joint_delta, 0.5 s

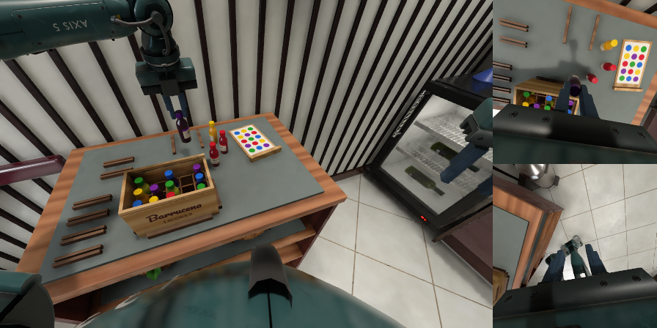R joints 140 77 -119 122 -70 102 -110, 335 -335 234, 0 0 -100, -43 -90 0, 40. L joints 115 40 -104 92 -81 90 -106, 519 215 226, 17 8 -98, 42 -91 0, 18. Torso joints 386. Base. Head 5 45. Camera 110 7 466, 70 6 -71, 9 -100 0

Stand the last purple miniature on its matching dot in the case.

R501500500500500501500500 L562559512753548510690482 B500500500 E499500
